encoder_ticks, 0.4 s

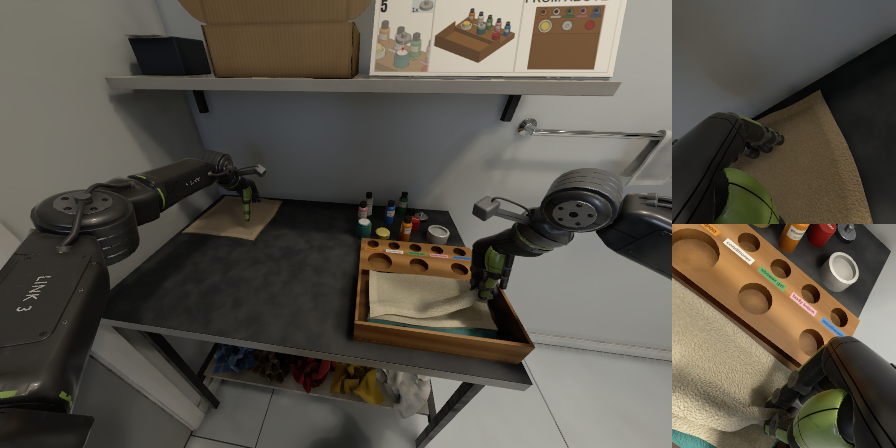R joints 95 59 -79 113 88 -89 52, 430 -228 85, -35 6 -94, 94 7 -34, 0, tips 15 36 126, 22 51 126, 2 49 126, -13 47 122, -28 49 109. L joints 100 35 -114 40 -80 48 -163, 713 384 46, 2 -2 -100, -99 -16 -2, 96, tips 15 12 123, 21 -104 125, 4 -106 126, -13 -107 122, -28 -104 102. Torso joints 238. Base. Head 8 35. Camera 110 12 444, 81 11 -58, 14 -99 0
3129,2722,1146,3331,3045,1036,2637,0,15,36,126,22,51,126,2,49,126,-13,47,122,-28,49,109,3191,2441,755,2508,1137,2595,190,96,15,12,123,21,-104,125,4,-106,126,-13,-107,122,-28,-104,102,238,0,0,2048,2140,2451

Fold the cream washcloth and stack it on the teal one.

3139,2686,1140,3282,3077,989,2621,0,19,75,108,18,31,117,5,38,120,-13,48,122,-28,50,109,3192,2442,755,2510,1136,2595,190,96,15,12,123,21,-105,124,4,-106,126,-13,-107,122,-28,-104,102,238,0,0,2048,2139,2453
